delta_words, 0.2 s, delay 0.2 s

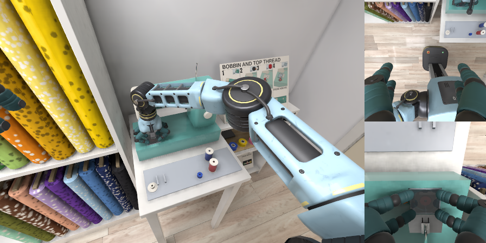R -120 486 422, 0 100 2, -95 0 -32, 32, tips 19 -24 110, 19 24 110, -19 24 110, -19 -24 110. L -242 93 99, 0 100 0, 95 0 31, 112, tips 19 66 131, 19 -66 131, -19 -66 131, -19 66 131. Base. Head -18 42. Camera 560, 0 67 74, 100 0 0

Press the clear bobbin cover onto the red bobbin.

R down 12 near 1 open 2t500500499i500501500m500501500r500499500 L right 0 B500500500 E500500
